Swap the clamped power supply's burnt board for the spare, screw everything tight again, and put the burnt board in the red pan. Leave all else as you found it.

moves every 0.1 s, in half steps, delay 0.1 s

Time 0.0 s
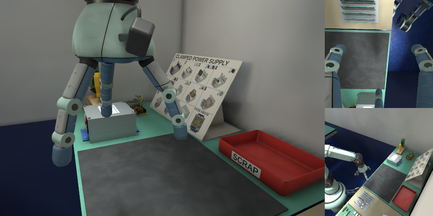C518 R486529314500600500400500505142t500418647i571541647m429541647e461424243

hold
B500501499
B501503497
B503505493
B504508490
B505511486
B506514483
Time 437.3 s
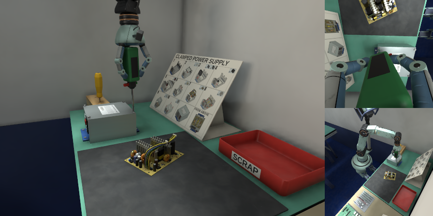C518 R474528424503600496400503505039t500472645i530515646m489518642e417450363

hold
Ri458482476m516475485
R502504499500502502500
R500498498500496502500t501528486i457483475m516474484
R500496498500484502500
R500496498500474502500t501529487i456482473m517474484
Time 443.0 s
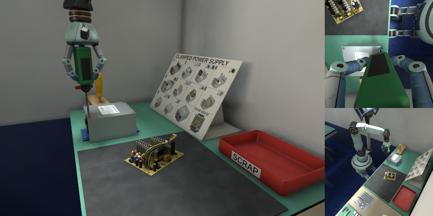C518 R441528409501600494400501507037t500471645i527516646m487514642e399442340

hold
hold
hold
R500512500i466474477m525484482
hold
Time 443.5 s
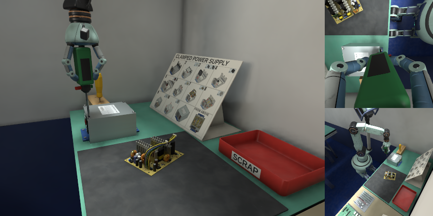C518 R441528409501600494400501507037t500471645i527515646m487514642e399442340

hold
R499512498i460478477m519481485
hold
hold
Ri458480476m516479485
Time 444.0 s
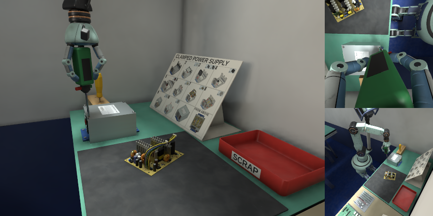C518 R441528409501600496400501505039t500472645i533512646m493518641e399442340

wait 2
R499504496497500503500i457481476m516478485
R499498496497494503500
R499498496498480501500
R497498497498468501500
R498496500500468502500
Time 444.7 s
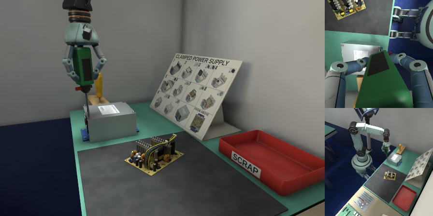C518 R441528409501600495400501496037t500472645i531514646m490516642e398442339

R498492500500476502500m521481482
R500486500i464477477m524481481
R502480500500506500500
R504478501500530500500
R503480505498546500500i465475477m525483480
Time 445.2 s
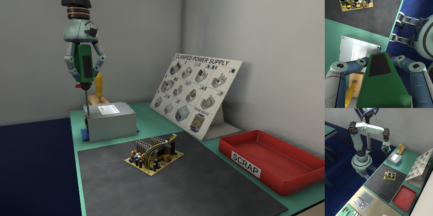C518 R441525409501600495402500481036t500472645i527516646m486514642e398442339

R492486525498538500500
R478494548500520500500
R467498568500508500500
R462500583
R458502589
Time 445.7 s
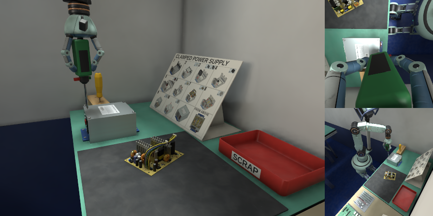C518 R437522418500600494400500507037t500472645i527516646m487514642e402443344

R459502587
R465500570i465475477m524484482
R476500550
R488498524
R496498507
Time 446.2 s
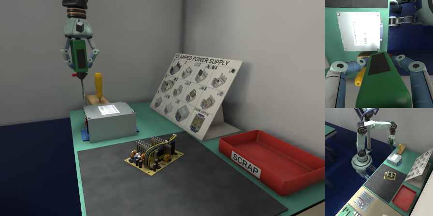C518 R427523438500600494400501507037t500472645i528515646m488514642e406446359

hold
hold
R501506502498500501500
R503514503494500501500
R503512503
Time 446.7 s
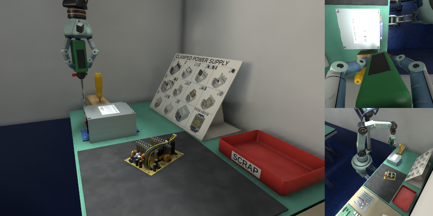C518 R427523439500600493400500507037t500472645i528515647m488514642e407446361

Ri465474476m525484481
hold
hold
R500500500
R500502500
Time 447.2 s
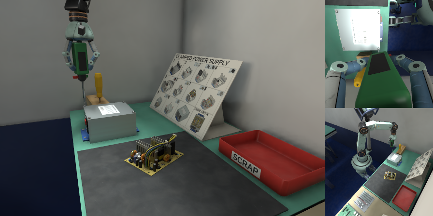C518 R427525440500600491400500507037t500472645i528515646m488515642e407447362

R500506500
R498510500
R498512500
R500510500
R500514500
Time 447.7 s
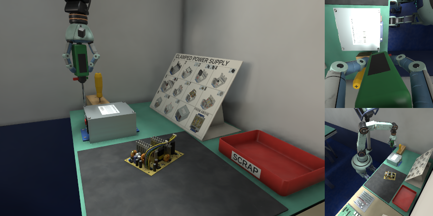C518 R427527440500600492400500507037t500472645i528515646m488515641e407447363

R500516500m524485483
R500516500
Ri460480476m519480485
hold
hold
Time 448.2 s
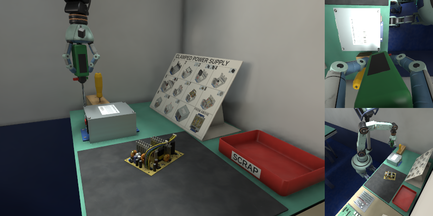C518 R427527440500600492400501507037t500472645i529515646m489515641e407447363

R500516500
hold
hold
R500516502
hold
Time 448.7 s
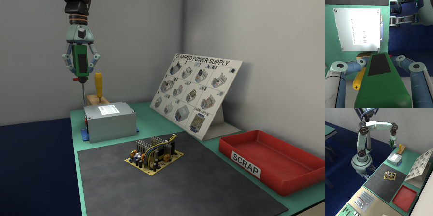C518 R427527440500600492400501507036t500472645i526517646m487514641e407447363

hold
R498516500
hold
hold
R500516500
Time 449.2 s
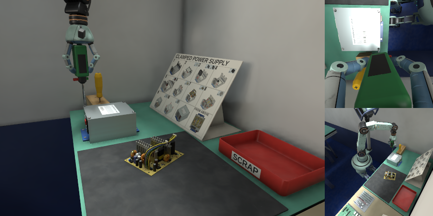C518 R427527440500600492400501507036t500472645i526517646m486513641e407447363

hold
hold
hold
hold
hold
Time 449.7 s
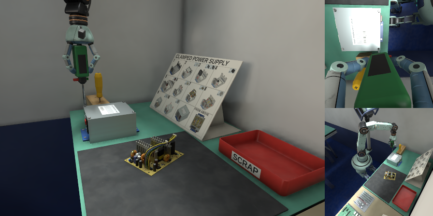C518 R427528440500600492400501507036t500472645i526517646m486513641e407447363

R500514500
hold
Ri458482476m517478486
hold
hold
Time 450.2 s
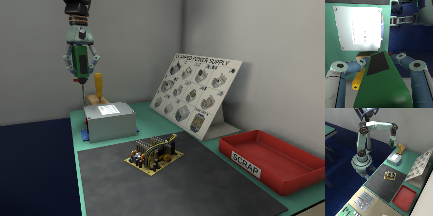C518 R427528440500600492400501505037t500472645i530514646m490516641e407447363

Ri457483476m516477486
hold
hold
Ri457484475m515476485
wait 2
R498506500498502500500i456485475m515475485
R498500500498498500500
R498498500500488502500
R498496500500478502500t501529486i456485474m515475485
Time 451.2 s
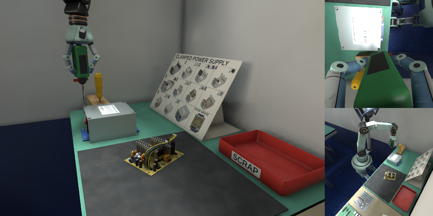C518 R427528440501600491400501503037t500472645i529515646m489515641e407447363

R498496500500472500500
R498494501500472500500t501529486i460482475m519477483
R498488501500480500500t501529486i463481476m522478482
R500482500500492500500t501530485i466480477m525480481
R502476500500512500500
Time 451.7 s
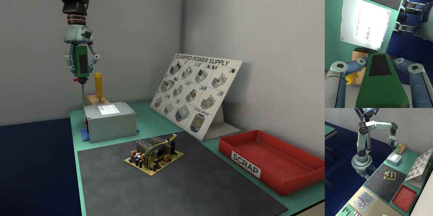C518 R427527440502600492402500478036t500471646i521519646m482510643e407447362

R501470502500530498500i469475477m528485481
R500468508500542498500
R498464518500544498500
R490464543500532498500i463478474
R478468567500520498500
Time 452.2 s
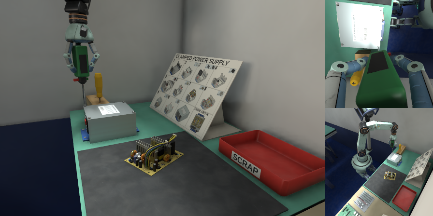C518 R426526441499600491400500503037t500471646i529514649m489513643e407447364

R471486577498514500500i462477473m522483482
R474506582498510500500i466476475m525484482
R481504582500508500500
R487504581500508500500i467474476m526486481
R497506583500510500500
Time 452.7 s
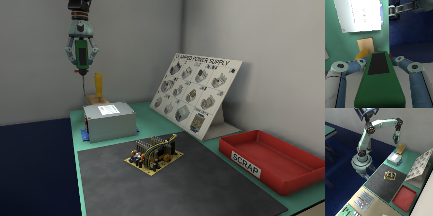C518 R421522462499600491401501516035t500471646i525517647m486511642e407455382

R507508584500510500500
R512508581502510500500
R514512571502508500500
R510522545i467474476m525486483
R505530522
